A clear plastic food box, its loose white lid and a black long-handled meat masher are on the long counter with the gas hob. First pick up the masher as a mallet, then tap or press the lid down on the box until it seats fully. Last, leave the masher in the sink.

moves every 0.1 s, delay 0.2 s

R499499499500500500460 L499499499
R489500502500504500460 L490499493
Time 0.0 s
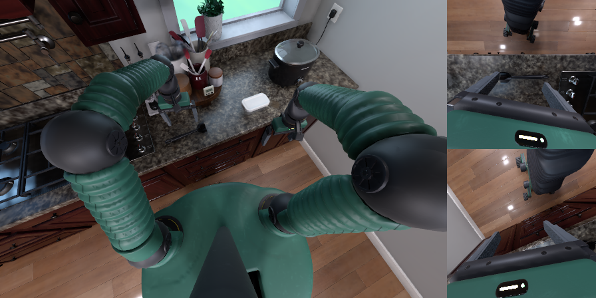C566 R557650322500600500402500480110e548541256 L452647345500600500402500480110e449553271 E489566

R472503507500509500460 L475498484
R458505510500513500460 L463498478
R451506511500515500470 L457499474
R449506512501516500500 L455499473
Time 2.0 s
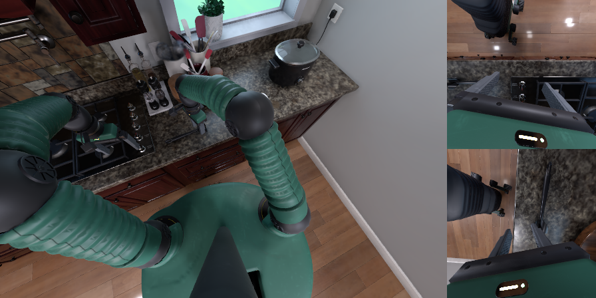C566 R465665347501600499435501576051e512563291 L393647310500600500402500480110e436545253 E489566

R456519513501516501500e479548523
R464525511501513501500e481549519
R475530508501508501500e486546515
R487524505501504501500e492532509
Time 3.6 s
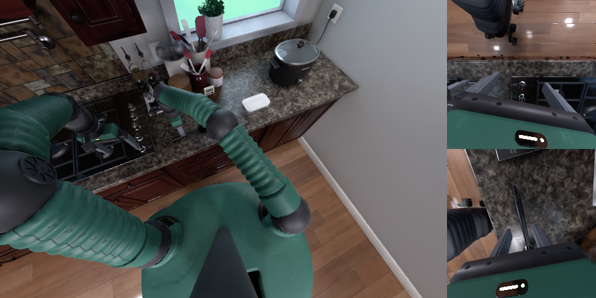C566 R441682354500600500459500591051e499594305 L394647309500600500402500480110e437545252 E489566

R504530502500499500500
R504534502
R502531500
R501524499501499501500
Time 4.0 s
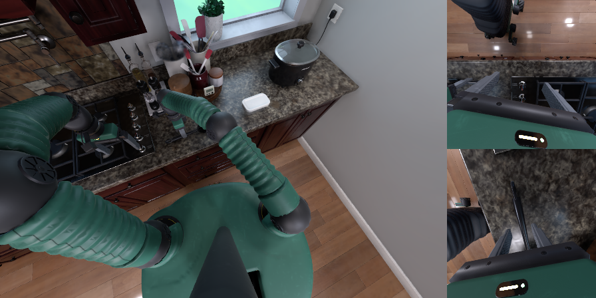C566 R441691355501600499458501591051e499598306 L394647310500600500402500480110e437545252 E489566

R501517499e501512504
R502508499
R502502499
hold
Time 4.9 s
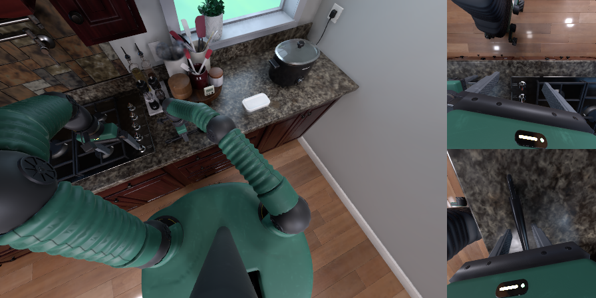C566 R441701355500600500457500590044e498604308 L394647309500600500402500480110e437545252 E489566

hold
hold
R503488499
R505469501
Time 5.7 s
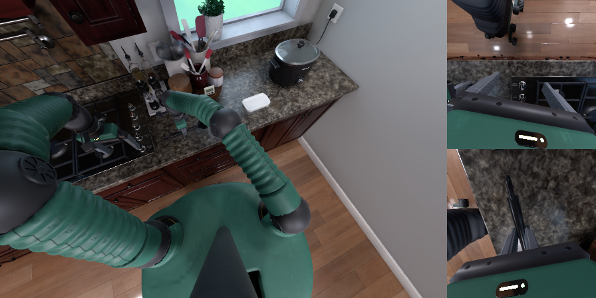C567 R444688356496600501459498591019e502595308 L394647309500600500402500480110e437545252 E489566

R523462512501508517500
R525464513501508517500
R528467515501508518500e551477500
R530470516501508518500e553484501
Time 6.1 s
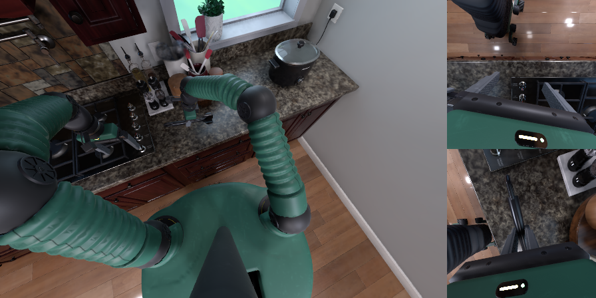C566 R451671361472596505473487595019e520575308 L394647309500600500402500480110e436545252 E489566

R532472516501508517500e553490500
R533474517501508517500e552495499
R535476518502508518500
R536478519502508518500
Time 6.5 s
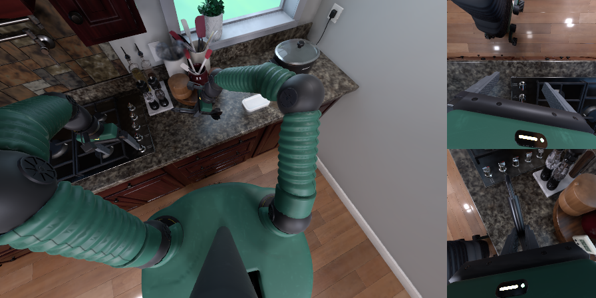C566 R464659368450586512489480597019e541566307 L394647309500600500402500480110e436545252 E489566

R536480519501508518500
R536481519501508518500
R537482520502508518500
R538483520502508518500
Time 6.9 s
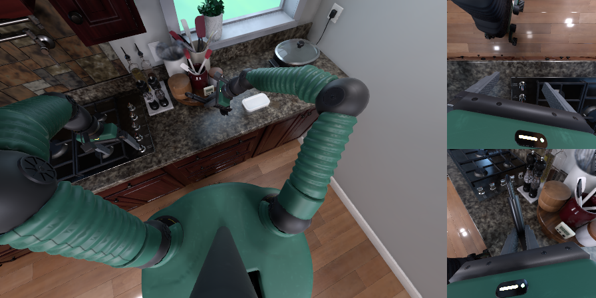C566 R478651377432570521507477597019e564567305 L394647309500600500402500480110e436545252 E489566

R539484519502508518500
R539485520502508518500
R539486520502508518500e543543492
R539487520502508518500e539546491
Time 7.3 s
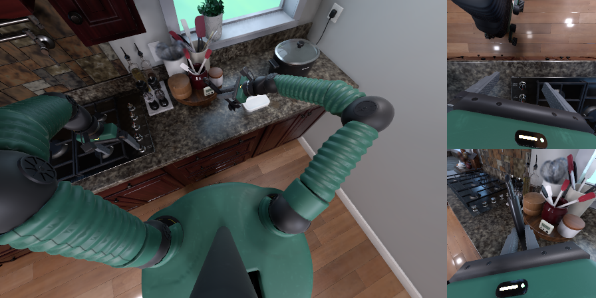C567 R494644385420550532524479595019e586578303 L393647309500600500402500480110e436545252 E489566

R539488520502508518500
R540490520502508518500
R540492520502508518500
R540493520502508517500
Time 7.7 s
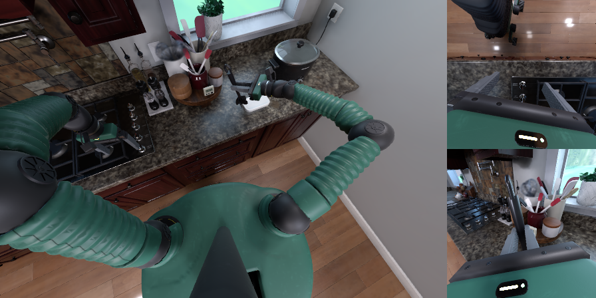C567 R511639395414528543540485590019e602595299 L393647309500600500402500480110e435545252 E489566

R540494519502508517500
R540496519502509518500
R540503519502507514500
R539511518501504508500
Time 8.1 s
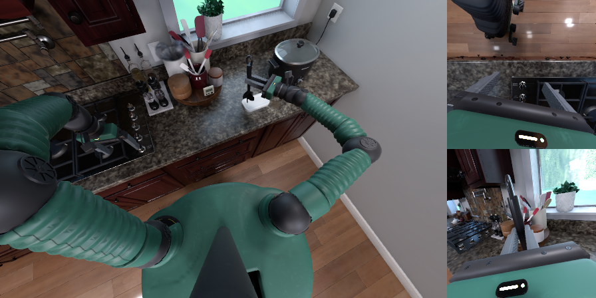C567 R527637403415508552552494585019e609613295 L393647309500600500402500480110e435545252 E489566

R531517514
R518521509
R507517503
R502508500
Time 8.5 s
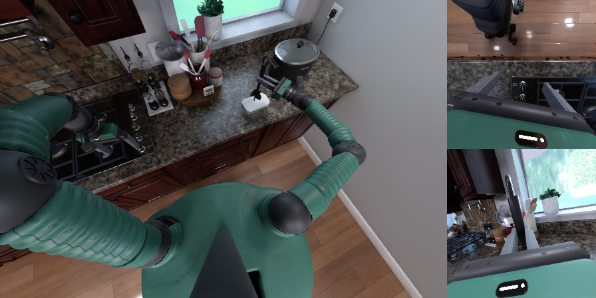C567 R544643411419495558558500582019e608624296 L393647309500600500402500480110e435545252 E489566

hold
hold
hold
hold
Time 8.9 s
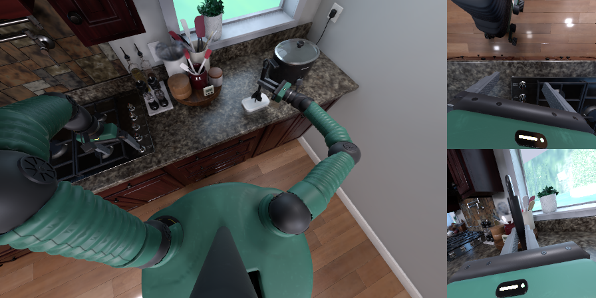C567 R545647412419495558558500581019e607627297 L393647309500600500402500480110e435545252 E489566

hold
R497497498
hold
R498497498
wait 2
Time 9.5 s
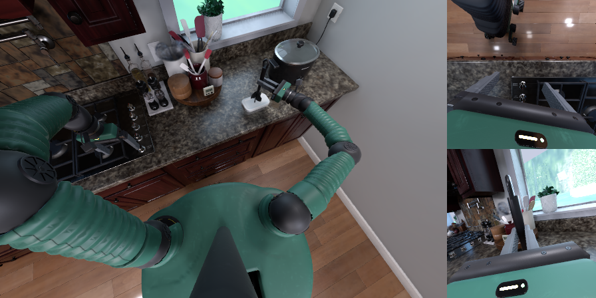C567 R545646412419495558558500581019e607627297 L393647309500600500402500480110e435545252 E489566

hold
R499500498
R498502498
R498503499
R499502499
R499502498
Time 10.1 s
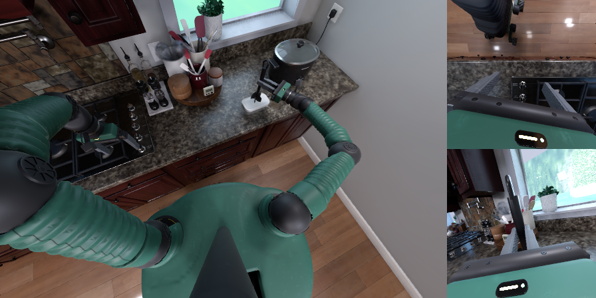C567 R545647412419495558558500581019e607627297 L393647309500600500402500480110e435545252 E489566

R499503498
R498503498e498508501
R498502498
R499501499
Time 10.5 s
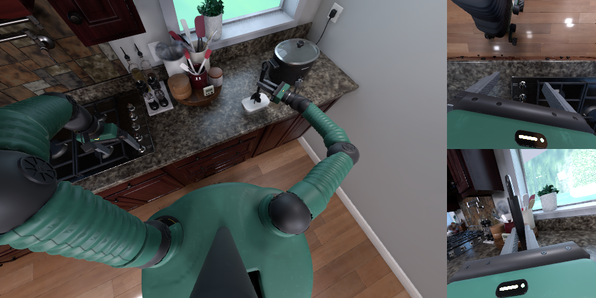C567 R545649412419495558558500581019e607629298 L393647309500600500402500480110e435545252 E489566

R500501499
R499501499
R499501498
R499501498
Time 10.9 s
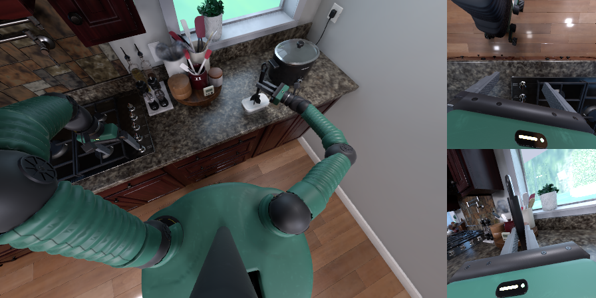C567 R544651412419495558558500581019e606631297 L393647309500600500402500480110e435545252 E489566

R499501499
R499501499
R499501498
R499501498
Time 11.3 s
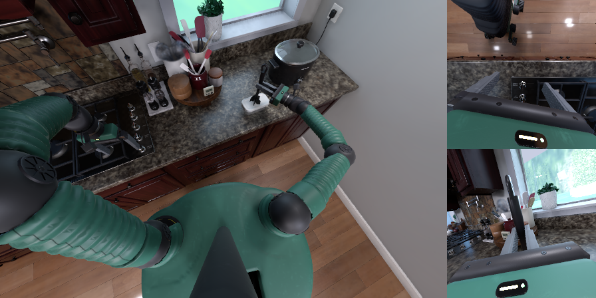C567 R544653412419495558558500581019e606632298 L393647309500600500402500480110e435545252 E489566

R499502499
R499504499
R499505499
R499506499
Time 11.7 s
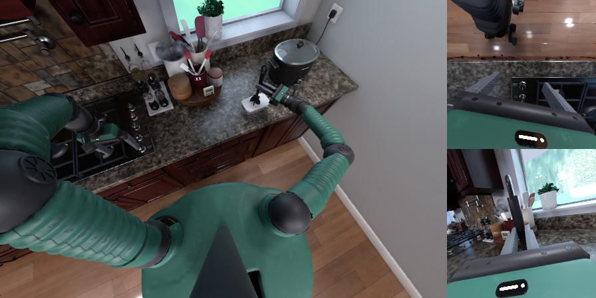C566 R544653412419495558558500581019e606632298 L393647310500600500402500480110e435545253 E489566

R499507500
R499499500500500500500
hold
hold
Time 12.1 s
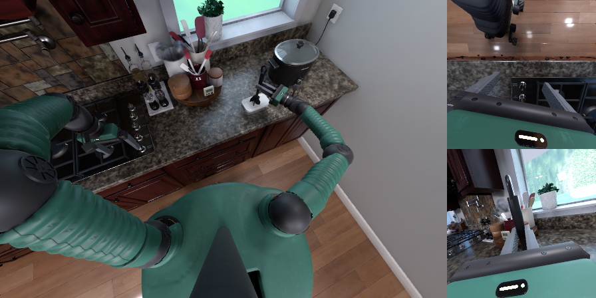C566 R545653413419495558558500581019e605633299 L393647310500600500402500480110e435545253 E489566

hold
hold
hold
R497486493500500498500
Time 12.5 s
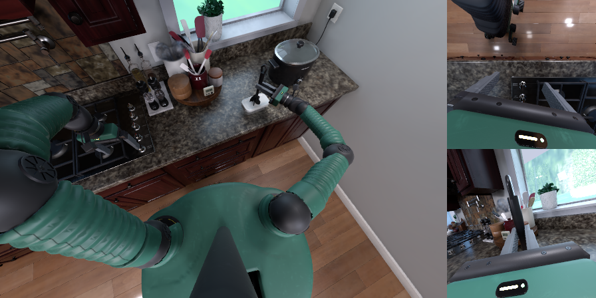C566 R544653412419495558558500582019e605633298 L393647310500600500402500480110e435545253 E489566

R495474486499499495500
R494475482499497489500
R493485481499495485500
R492492481499495483500
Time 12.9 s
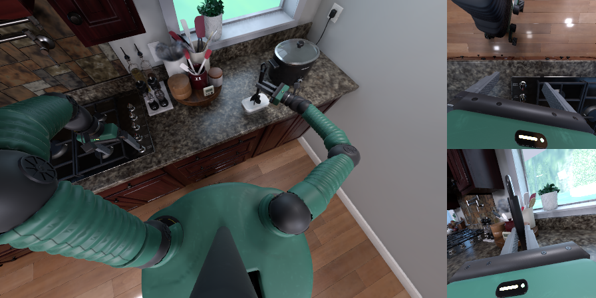C567 R543649409418498558558499582019e608627295 L393647309500600500402500480110e435545252 E489566

R492495481498495482500
R493497480498495482500
R493498480498495482500
R493499479498495482500
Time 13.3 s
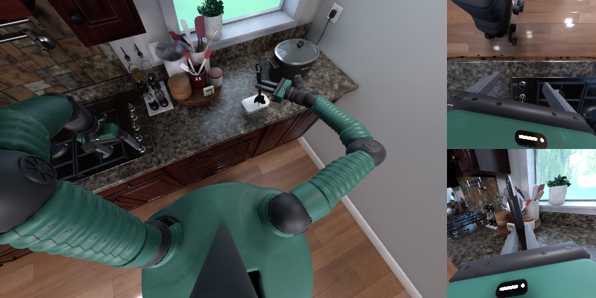C567 R541645402417519552551487585019e611609292 L393647309500600500402500480110e435545252 E489566

R493499480499495482500
R494500480499495481500
R493501479498494482500
R494501479498495482500
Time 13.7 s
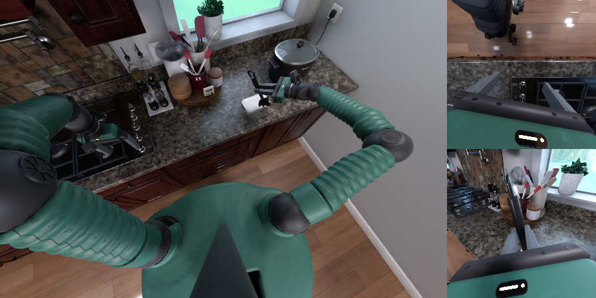C566 R538645394422541547540476589019e607591289 L393647309500600500402500480110e435545252 E489566

R494501479498495482500
R495501479498495482500e475467496
R495502480498495482500e473469496
R496502480498495482500e470470496
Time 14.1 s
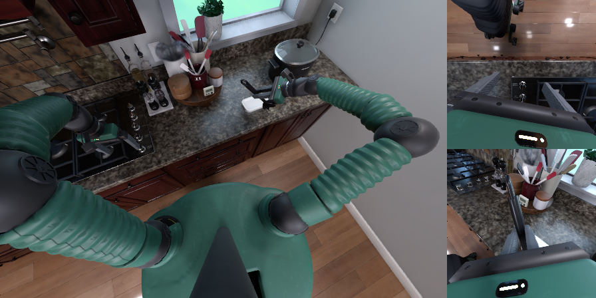C567 R536646386432562540526470592019e598575287 L393647309500600500402500480110e435545252 E489566

R496502480498495482500e468471495
R496502479498495481500e466473495
R495502479498495481500
R496502479498495482500
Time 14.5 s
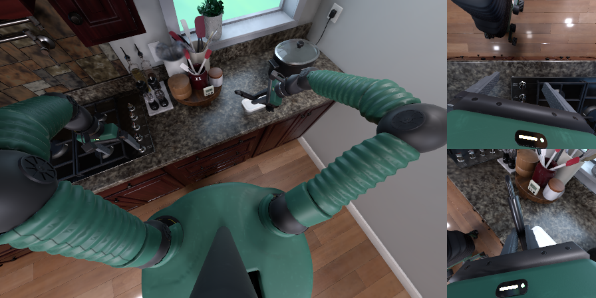C566 R535648377449579534511467594019e586562284 L393647309500600500402500480110e435545252 E489566

R497501480498496482500
R497501480498496482500
R497502480498495482500
R497502480499495482500
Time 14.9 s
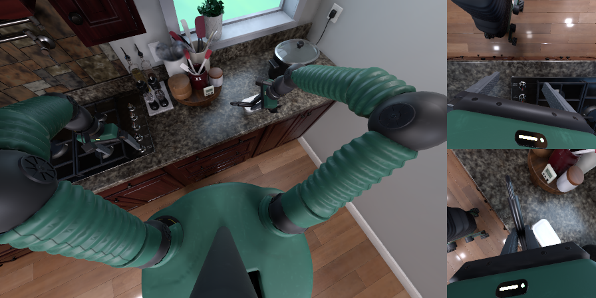C566 R534650369469591529495468595019e572552281 L393647309500600500402500480110e436545252 E489566

R498501482499496483500
R499499488499497489500
hold
hold
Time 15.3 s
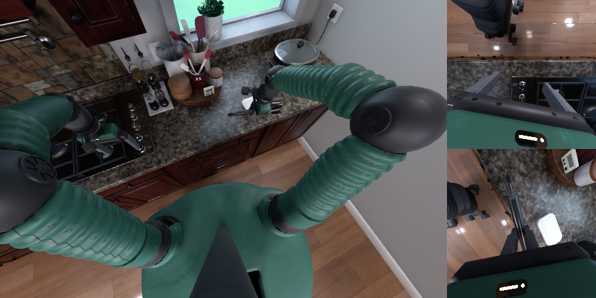C566 R533651361492596526481473594019e559547278 L393647309500600500402500480110e436545252 E489566

hold
hold
hold
R501499498
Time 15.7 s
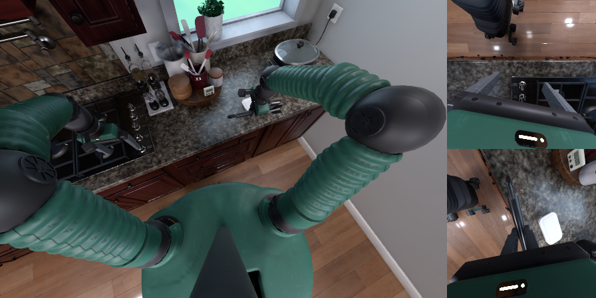C566 R533651361495597526479474594019e558547278 L393647309500600500402500480110e436545252 E489566

R502499498
R502499499
hold
hold
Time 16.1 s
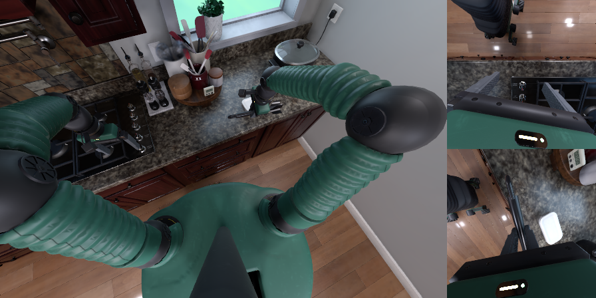C566 R533651360495597526479474594019e558547278 L393647309500600500402500480110e436545252 E489566

E502499
E514495
E537487
E567477
E598467
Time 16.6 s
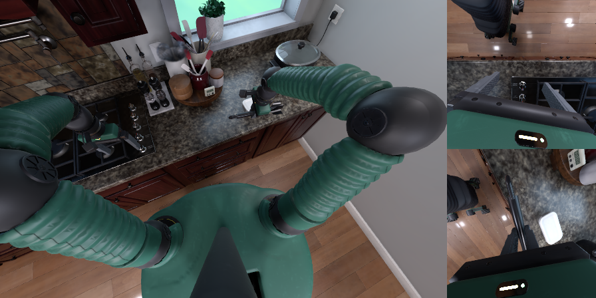C566 R535652360495597526481474595019e559547277 L395647311500600500402500482110e436545253 E490566

E624458
E643451
E655446
E658445
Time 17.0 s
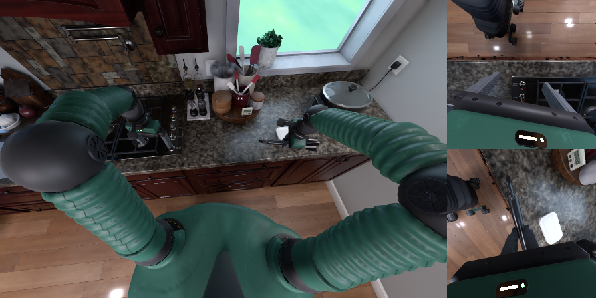C559 R579654336505597526516474595019e571549251 L430650342500600500402500519110e448548273 E511558

E652447
E638453
E616460
E588470
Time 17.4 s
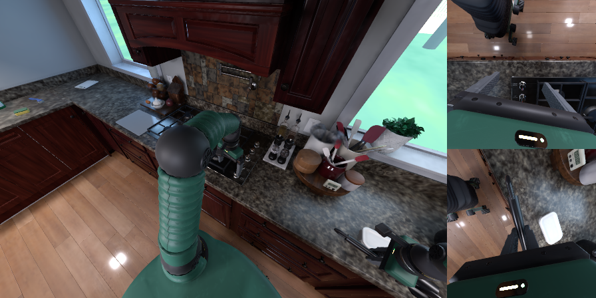C545 R628659260520597517573474563019e567554199 L516655358500600500436500577110e486553294 E551545

E555481
hold
hold
hold
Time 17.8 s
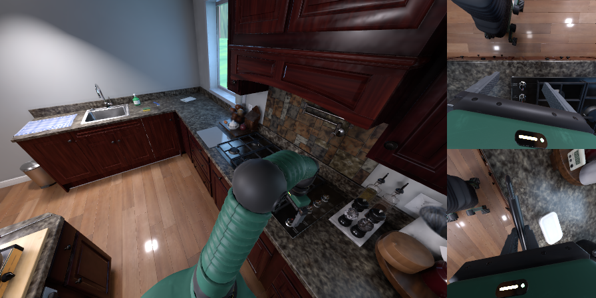C537 R629662202525597506593474526019e548557172 L570658338500600500475500597110e515556292 E576536

hold
hold
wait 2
B500502502
B501508505
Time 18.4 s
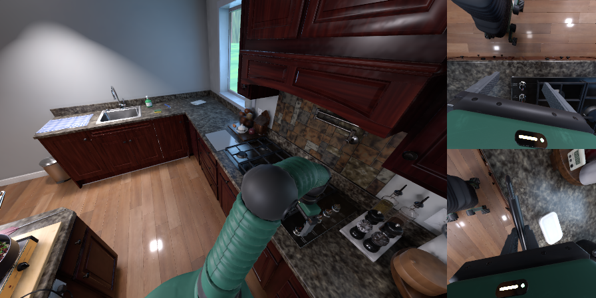C536 R628662197525597506594474523019e546558170 L574658335500600500478500598110e518556292 E578536

B501515509
B501522514
B501529519
B501536524
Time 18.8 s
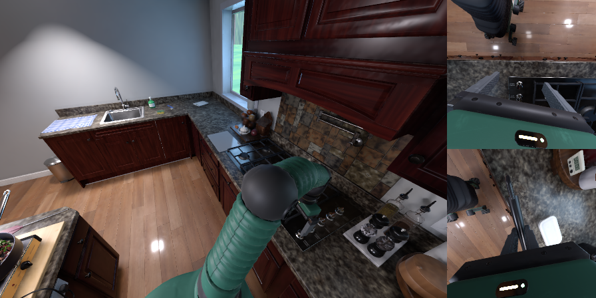C535 R628663198525597506594474523019e545558172 L574658336500600501478499598110e518556293 E578536

B502542528
B502548531
B501552535
B501557538
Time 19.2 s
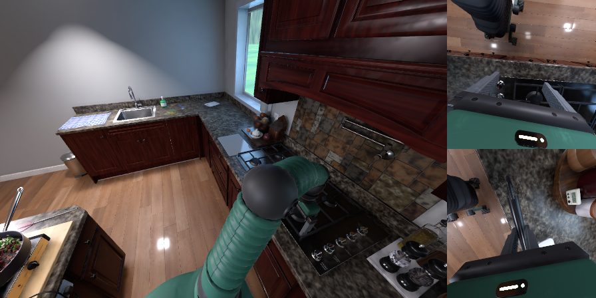C536 R628662198525597506594474523019e545558169 L574658337500600500478500598110e519556291 E578536

B502561540
B502564542
B501567545
B501569546
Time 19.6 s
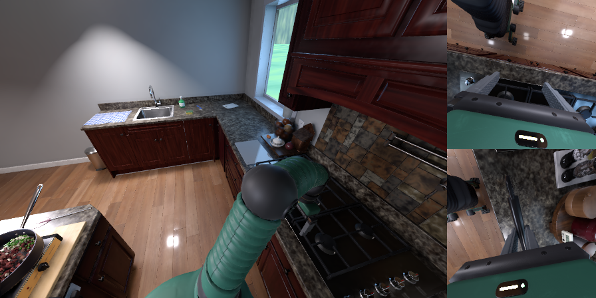C536 R628663198525597506594474523019e545558168 L574658336500600500478500598110e519556289 E578536

B502570546
B502571547
R498498500 B501571547
B501569546
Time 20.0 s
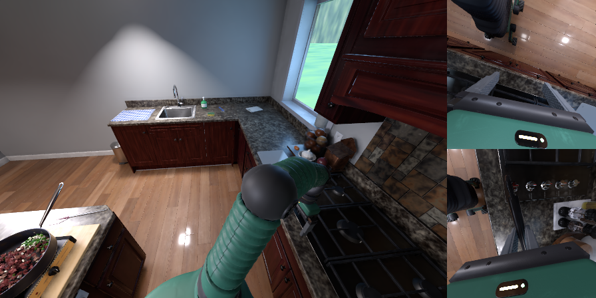C536 R628662197525597506594474523019e545558166 L574658336500600500478500598110e519556288 E578536

B501567545
B501565543
B502562541
B502558538
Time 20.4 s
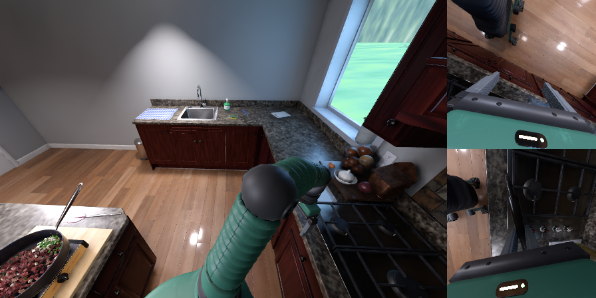C536 R628662197525597505594474523019e545558165 L574658335500600500478500598110e519556287 E578536

B501554535
B501549532
B502543529
B502537525
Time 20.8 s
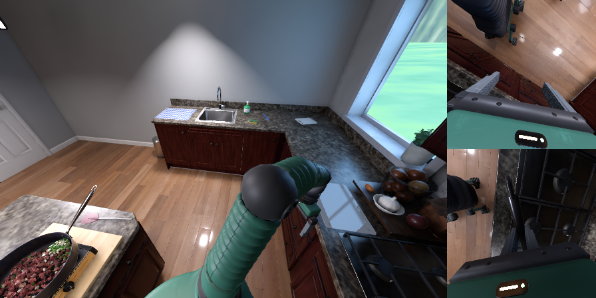C536 R628662196525597505594474523019e545558165 L574658335500600500478500598110e519556287 E578536

B501530521
B501524516
B501517511
B500510507
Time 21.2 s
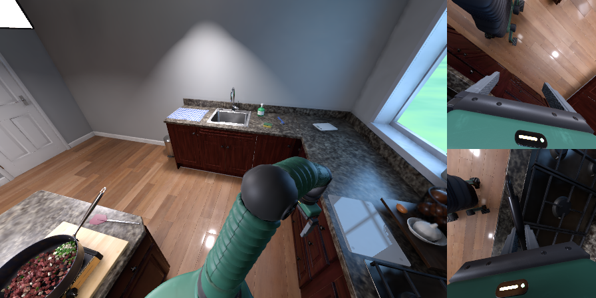C536 R628662195525597505594474523019e546558166 L574658334500600500478500598110e518556288 E578536

B500504503
B504503504
B509507509
B514512514
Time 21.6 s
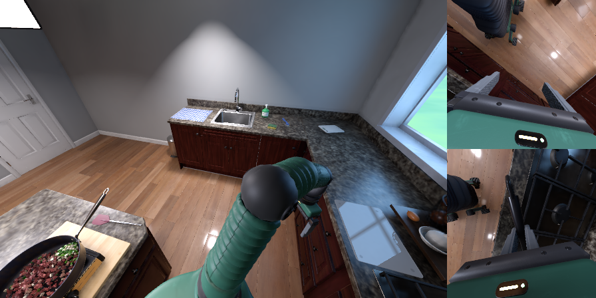C536 R628662195526597505594474523019e546558168 L574658334500600500478500598110e518556289 E578536

B518517520
B523522525
B529526530
B533530536
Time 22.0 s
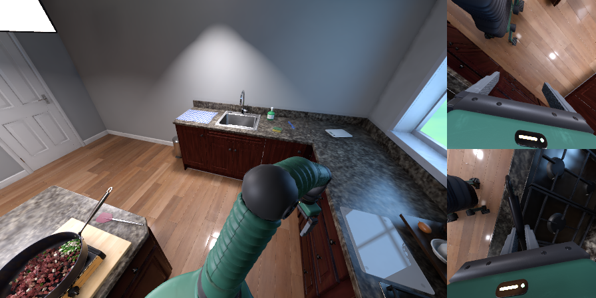C536 R628663198525597506594474523019e544558171 L574658336500600501478499598110e518556293 E578536

B536534540
B539537544
B543540547
B545543550
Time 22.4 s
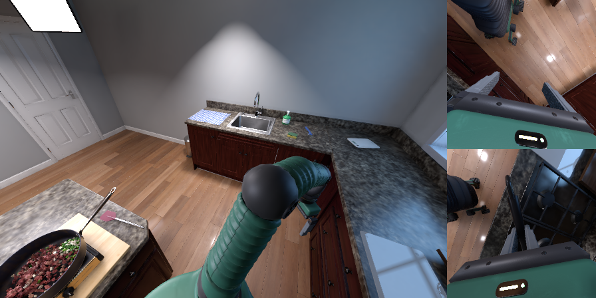C536 R628663198525597506594474523019e543558169 L574658336500600500478500598110e517556291 E578536

B547545553
B549547555
B550548556
B551549557
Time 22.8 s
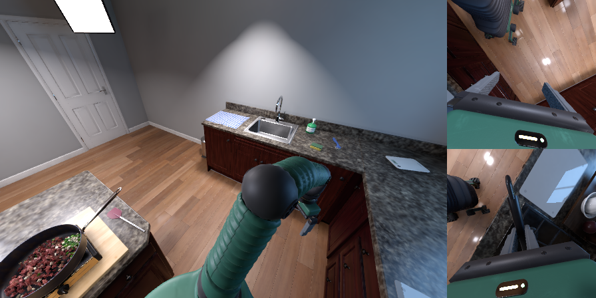C536 R628663198525597506594474523019e542558168 L574658336500600500478500598110e517556290 E578536

B551549558
B551549557
B550548556
B548547554
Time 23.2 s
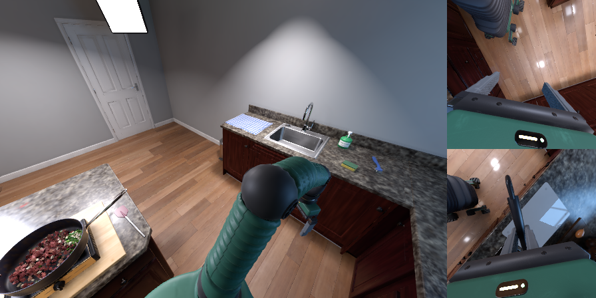C536 R628663197525597506594474523019e542558167 L574658336500600500478500598110e516556289 E578536

B546545552
B544542549
B542539546
B539536543
